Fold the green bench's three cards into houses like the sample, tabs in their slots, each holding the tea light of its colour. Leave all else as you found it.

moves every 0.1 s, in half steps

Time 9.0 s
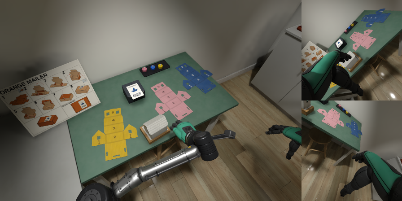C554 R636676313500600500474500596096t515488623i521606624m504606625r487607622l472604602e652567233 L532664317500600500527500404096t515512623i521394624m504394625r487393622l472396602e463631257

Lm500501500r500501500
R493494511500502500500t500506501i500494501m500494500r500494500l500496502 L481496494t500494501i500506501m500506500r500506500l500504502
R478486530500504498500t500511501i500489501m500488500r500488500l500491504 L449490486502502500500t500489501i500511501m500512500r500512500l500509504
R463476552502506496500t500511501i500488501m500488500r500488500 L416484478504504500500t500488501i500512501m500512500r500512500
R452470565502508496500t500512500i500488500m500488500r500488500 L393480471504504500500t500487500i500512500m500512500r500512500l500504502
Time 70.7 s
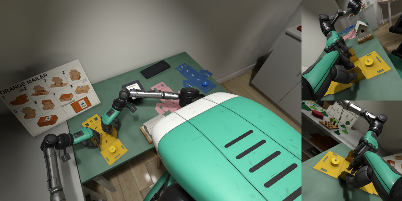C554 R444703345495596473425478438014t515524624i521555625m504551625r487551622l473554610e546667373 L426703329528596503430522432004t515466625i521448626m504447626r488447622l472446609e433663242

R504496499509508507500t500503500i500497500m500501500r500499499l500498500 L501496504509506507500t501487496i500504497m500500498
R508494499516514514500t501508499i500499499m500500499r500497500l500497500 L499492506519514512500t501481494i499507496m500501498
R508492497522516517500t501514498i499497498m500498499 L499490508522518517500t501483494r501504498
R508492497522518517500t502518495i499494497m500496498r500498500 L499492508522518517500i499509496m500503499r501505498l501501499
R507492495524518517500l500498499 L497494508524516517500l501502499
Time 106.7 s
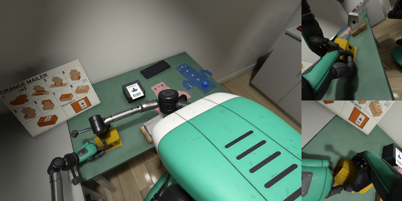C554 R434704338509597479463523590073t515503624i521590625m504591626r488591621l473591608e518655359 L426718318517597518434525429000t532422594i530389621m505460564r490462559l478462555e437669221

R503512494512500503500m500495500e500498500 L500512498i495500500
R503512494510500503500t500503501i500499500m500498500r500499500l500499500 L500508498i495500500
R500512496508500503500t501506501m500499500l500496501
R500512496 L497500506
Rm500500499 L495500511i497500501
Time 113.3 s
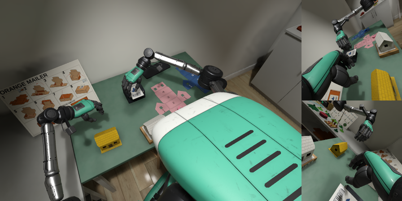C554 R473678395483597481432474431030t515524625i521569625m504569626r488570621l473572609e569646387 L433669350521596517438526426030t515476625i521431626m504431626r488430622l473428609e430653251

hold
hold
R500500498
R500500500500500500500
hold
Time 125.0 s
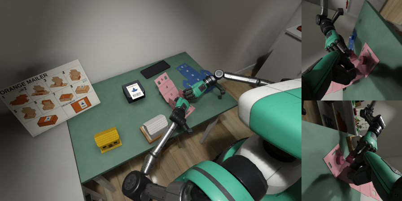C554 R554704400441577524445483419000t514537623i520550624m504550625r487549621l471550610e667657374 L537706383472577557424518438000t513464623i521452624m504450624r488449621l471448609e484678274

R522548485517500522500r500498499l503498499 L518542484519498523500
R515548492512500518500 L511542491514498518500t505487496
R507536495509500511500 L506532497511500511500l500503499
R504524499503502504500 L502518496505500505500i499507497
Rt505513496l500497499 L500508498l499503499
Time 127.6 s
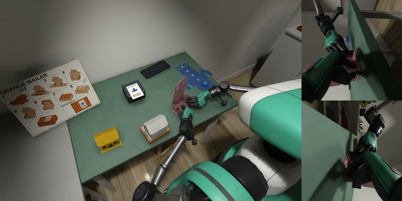C554 R559714396430563533447486416000t512539623i523549625m506550625r488547620l470552610e674660367 L543715380460564566422515439000t513463623i520452624m503451624r488452621l470448610e493687266

Lt511473488l502505499
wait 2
R502510500t503514495i497493497m499496498l502498499 L500508500t506486495i500508496m501503498l501502499
R502500500t501500500i499500500m500499500r500499500l501500500 L502498498t499500500i500499500m500500501r500499500l500499500
R502498500t500499500i500501500m500501500r500501500l500501500 L502498498t500501500m500499500
Rt500499500i501501500m501502500r500502500l500502500 L502498500t500501500i499499500m500498500r500498500l500499499
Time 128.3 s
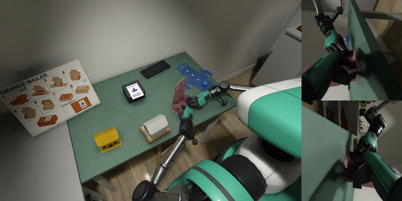C554 R559714396431565533447485417000t512537623i523551625m506551625r487547621l470553610e674659367 L543715379460565565423514438000t512465623i521450625m503450624r488451621l470447611e493688267

R500500500498500500500t500499499i501502499m501502499r500503500l500502500 Lt501501500i500498500m500498500r500497500l501499499
R500498500t500498500i501502500m501503500r500503500l500502500 L500496500t501502500i500497500m500497500r500497500l502500499
R502486498498502500500t501491500i501511500m500511500r500514501l501508499 L502486496500502498500t501509500i500486501m499489500r500487501l499487500
R507472495496504498500t502489501i500513500m499512500r500512500l502511499 L507472491498506498500t502510501i500486501m500488501r500489500l500487500
R514452486495506495500t502493501i498510500m498510500l501511500 L514450484495504493500t502506500m500490501
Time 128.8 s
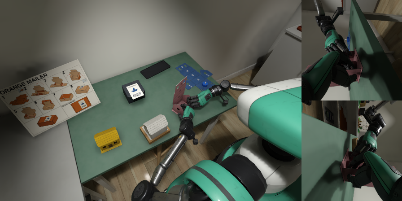C554 R560711396432566532446484418016t513529623i524560625m506561625r487559621l471561609e675657367 L544712379462566565422515439018t514472624i520439625m503440624r488440622l471437610e492686267

R522438483491506493500t502499501r500506500l500507500 L517436478493500491500t501500501m501495501r500494500l501494499
R530432486483510488500i498501501l501503500 L515426474492490485500
R535438494476514485500i498501500 L507428475491482479500t500498500l501499500
R535458512470518484500 L490444481491472475500e507506507
R533482528464520483500 L475464487491466473500e510510499
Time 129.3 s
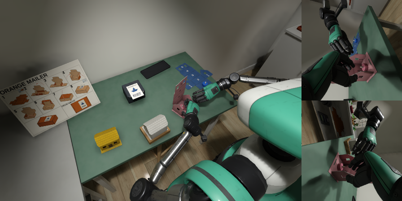C554 R568697394443577527435478427022t515528624i521565625m505565625r487565621l472568609e682644366 L546696373466575556432522430022t515472624i520435626m504435625r488434622l472432609e491685269

R530498538462520481500 L467476492493462473500e517514496
R527506542462520481500 L465478492493460473500
R523514543464520479500e482508516 L463480491493460473500
R517524544465520477500 L463478491493462473500
R508534545467518476500 L463480491493462473500
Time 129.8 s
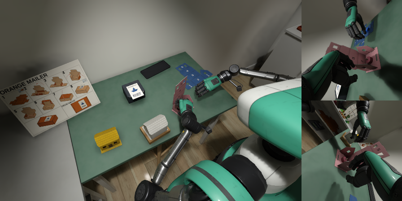C554 R575700404461592508420470449022t515528624i521565625m505565625r487565621l473568609e679645369 L537691370470586540466529411022t515472624i520435626m504435625r488434622l473432609e495689268

R503544545469518476500 L463480491493462473500
R501544540472516478500 L463480491493462475500
R500536532478512481500 L465480492493464477500
R500520518489506489500 L479486493496476485500
R499508506
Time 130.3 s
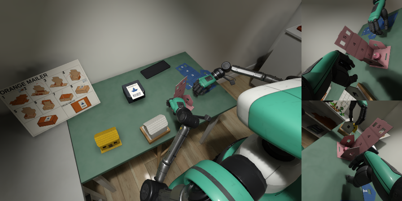C554 R576709412477597491410475464022t515528624i521565625m505565625r487565621l473568609e669653374 L529686368478594527500528404022t515472624i520435626m504435625r488434622l473432609e500691270

hold
hold
R500498500500500500500
hold
L500502500
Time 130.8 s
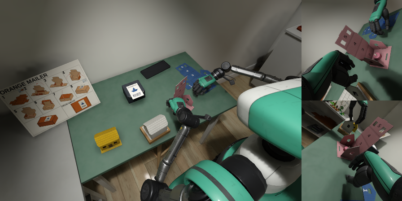C554 R576709412477597491410476465022t515528624i521565625m505565625r487565621l473568609e669653374 L529686368478594527500528404022t515472624i520435626m504435625r488434622l473432609e500691270

R500500500
hold
hold
Rt505502500i500504501m499501500
Rt528515497i502524501m499513504r500506502l500501500
Rt547533485i504552492m499536504r498528503l496511500
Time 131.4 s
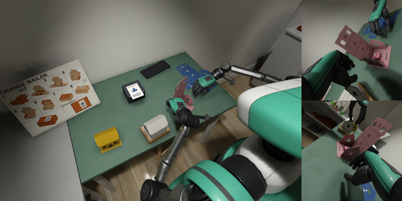C554 R576709412477597491410476465026t532535624i522580627m504573628r487569623l473568609e669653374 L529686368478594527500528404022t515472624i520435626m504435625r488434622l473432609e500692270

Rt545550469i505561480m500564493r496556493l491531494
Rt520557457i504552472m501571475r496566478l489545484
Rt496546463l491537482
Rt487527477r499521486l496524482
Rt492510492i500502498m500504496l499510490
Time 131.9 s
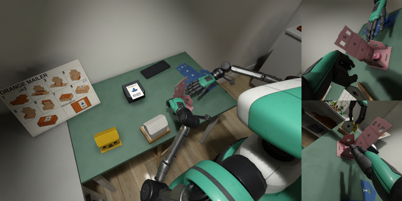C554 R576709412477597491410476465029t559602575i527642599m504651605r483640603l460619590e669653374 L529686368478594527500528404022t515472624i520435626m504435625r488434622l473432609e500692270

Rt496498505i501492508m500480513r501491507l500503497
Rt494489514i502485513m500424518r503445519l502482512
Rt485482517i502475519m501395481r506405492l511437513
Rt477481513i502479513m501417445r506413452l517419479
Rt480486508i501486508m501464443r503453443l514440457
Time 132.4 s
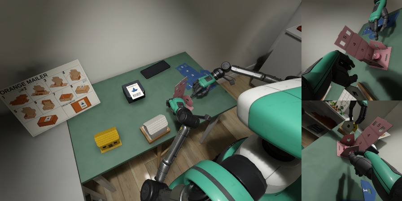C554 R576709412477597491410476465000t539584593i529616619m505540581r489539583l472544588e669653374 L529686368478594527500528404022t515472624i520435626m504435625r488434622l473432609e500692270

Rt490494502i500491504l509478456
Rt497497500m500500491r501500490l503499479
Rt500498500r500501494
R496502500500500498500r500501495l500501498 L491496511497494496500t500506500i501494500m500494500r500494500l500494500
R488506501503500492500r500501497 L476492533491482489500t500511500i501488500m500488500r500490500l500489500
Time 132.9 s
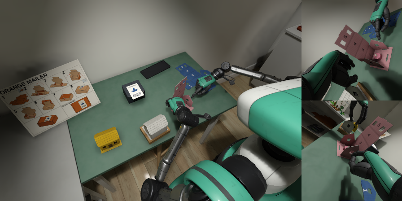C554 R575710412478597491410477464000t533579595i529610621m505540564r490538560l478537555e668653374 L528686369479595525503526404028t515475624i521432626m504432625r488431622l473429610e500691271

R482508502505502489500t500499500r500500498 L464488550488472484500t500516500i500484500m500486500r500486500l500485500
R480510502506502487500r500500499 L459486557486468482500t500517500i500483499m500484500r500487500l500483499
R482510502504500486500 L459486557486468482500t500514500i500487500m500486500r500486500l500488499e505470573
R482510502503500488500 L459486555486468482500i500492500r500490500e485454571
R482508500505500489500 L459486555486468484500l500498499e472442567
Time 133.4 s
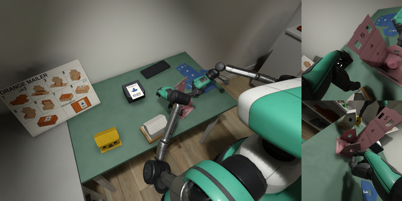C554 R571712413489599496407488464000t533578595i529610621m505540564r490538559l478537555e663654377 L518683383490599508533511406069t515495624i521411626m504411625r488411622l473410609e502686289

R482508498505502491500 L463488558486468484500l500499500e474438565
R484506498503500492500 L470488563488468484500e482432566
R488508499503500494500 L484488566488466484500e494428568
R488506499503500494500 L509488572490468487500e507424573
R490504497 L535490575491472491500e521420575
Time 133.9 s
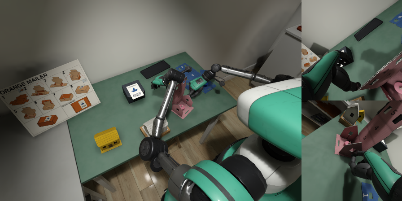C554 R567714412496600498407495465000t533578595i529610621m505540564r490538559l478537555e660654379 L514681399502600495559495419070t515496624i521411626m504411625r488410622l473409608e499668307

R494506497500500498500 L552494571495476493500e532422568
R498512498 L557496561497480496500e541434558
R500518498 L552498551498484498500e544444548
R500522498 L545498542498488498500e541452539
R498514500 L531496530500490498500e529462526
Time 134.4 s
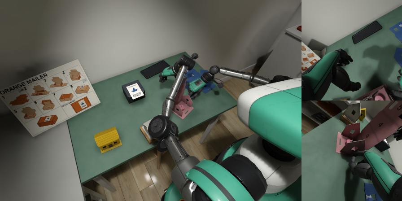C554 R567718412496600498407496464000t533578595i529610621m505540564r490538559l478537555e658656379 L527680413507599492571490430070t515496624i521411626m504411625r488410622l473409608e510651321

R498508500
R500502500
L498500500
hold
hold
hold
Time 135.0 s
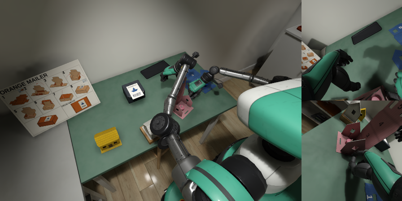C554 R567718412495600498407495464000t533578595i529610621m505540564r490538559l478537555e658656379 L528680414507599493572490431070t515496624i521411626m504411625r488410622l473409608e511649323

R500504500
R500506500
hold
hold
R500506500i499498500 L516502482496500498500e489498495
L533506464495500495500e477494491
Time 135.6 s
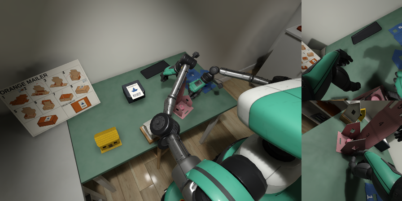C554 R567719412495600498407495464000t533578595i529611621m505540564r490538559l478537555e658656379 L529680413508599492572489431070t515496624i521411626m504410625r488410622l473409608e511649322

Ri499498501 L542510455493502493500e471492488
Ri499497501 L542516455493502491500e475490493
L542524455491500491500e485502492
L540530457489500491500
Ri499497502 L537538462487500488500
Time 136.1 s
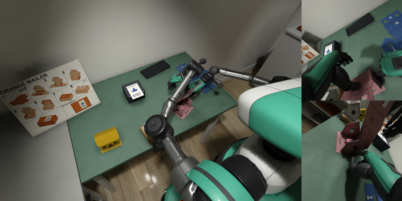C554 R567719412495600498407494464000t533578595i529610620m505540564r490538559l478537555e658656379 L540685401514598486570480432069t515495624i521411626m504410625r488410622l473409608e506649320

Ri498496502 L532546470488500486500
L518554482486500486500
Ri499497502 L507558495486500486500
R502506500i499497502 L498554502489500489500
R506502499 L498548504493500493500t500499501
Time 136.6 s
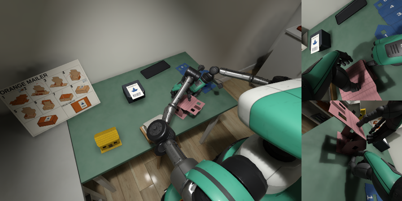C554 R567719412495600498407494464000t533578595i529611622m505540564r490538559l478537555e658656379 L545698397526593475567464435073t515498624i521411626m504410625r488410622l473409608e508656318

R523488491500500504500i499498501 L500534500500500500500t501497501
R545472481496500514500 L507524495503502504500
R566468470491500521500i501499500 L511514489509500509500t501496501
R580474458491498523500i501501499 L514508488511500511500t501496500
R579480447491492521500 L509506489509500509500t500496500
